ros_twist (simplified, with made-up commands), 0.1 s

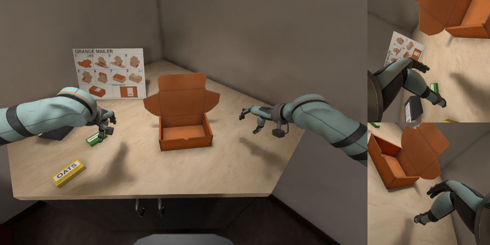R 493 -252 152, 18 10 -98, 85 49 20, 60, tips 13 3 105, 18 76 106, 3 76 105. L 454 275 164, 0 27 -96, -99 10 3, 81, tips 12 8 104, 18 -84 106, 3 -87 105. Base. Head 0 41. Camera 104 -2 542, 72 0 -70, 0 -100 0

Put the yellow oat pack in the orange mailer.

right_twist: {linear: {x: 0.006, y: 0.004, z: -0.002}, angular: {x: 0.00, y: 0.00, z: 0.00}}
right_gripper: {position: 0.059}
right_thumb: {thumb_x: 0.000, thumb_y: 0.000, thumb_z: 0.000}
right_index: {index_x: 0.000, index_y: 0.000, index_z: 0.000}
right_middle: {middle_x: 0.000, middle_y: 0.000, middle_z: 0.000}
left_twist: {linear: {x: -0.057, y: 0.119, z: -0.036}, angular: {x: 0.07, y: 0.03, z: 0.70}}
left_gripper: {position: 0.081}
left_thumb: {thumb_x: 0.000, thumb_y: 0.000, thumb_z: 0.000}
left_index: {index_x: 0.000, index_y: 0.000, index_z: 0.000}
left_middle: {middle_x: 0.000, middle_y: 0.000, middle_z: 0.000}
cmd_vel: {linear: {x: 0.000, y: 0.000}, angular: {z: 0.00}}
head: {pan: 0.00, tilt: 0.00}
